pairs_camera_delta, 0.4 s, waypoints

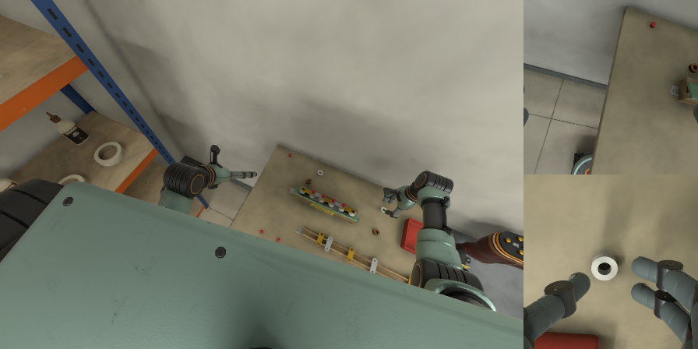R 525 131 809, 1 42 91, 29 -87 40, 32, tips 0 -25 146, 12 24 147, -12 24 147. L -98 -14 672, 34 -11 93, 93 18 -32, 126, tips 0 75 145, 12 -74 147, -12 -74 147. Base. Camera 1687, 0 -46 -89

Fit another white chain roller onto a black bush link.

R: position x=+1 y=-1 z=+2 rotation rx=+0.1 ry=+0.0 rz=+0.0 grip=-1 thumb thumb_x=+0 thumb_y=+0 thumb_z=+0 index index_x=+0 index_y=+0 index_z=+0 middle middle_x=+0 middle_y=+0 middle_z=+0 | L: position x=+1 y=-2 z=+2 | base forward=-1 left=+0 turn_left=+0.0
